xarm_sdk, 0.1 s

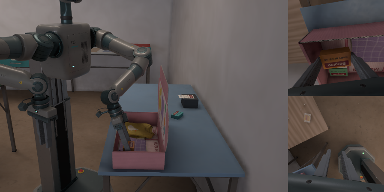R 297 -492 191, 0 1 -100, -98 17 0, 30. L 535 -201 85, 37 2 -93, -40 91 -14, 84. Base. Camera 1025 -1195 752, -36 87 -34, 92 39 3
right.set_servo_cartesian([297.0, -491.6, 191.4, -180.0, 0.3, -100.0])
right.set_gripper_position(200)
left.set_servo_cartesian([535.1, -201.0, 84.6, -171.6, 19.9, -153.2])
left.set_gripper_position(557)
base.move(0.0, 0.0, 0.0)

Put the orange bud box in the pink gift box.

right.set_servo_cartesian([297.1, -491.5, 191.2, -180.0, 0.3, -100.0])
left.set_servo_cartesian([542.3, -203.1, 62.5, -171.4, 19.9, -153.2])
left.set_gripper_position(544)
base.move(0.0, -0.1, 0.0)
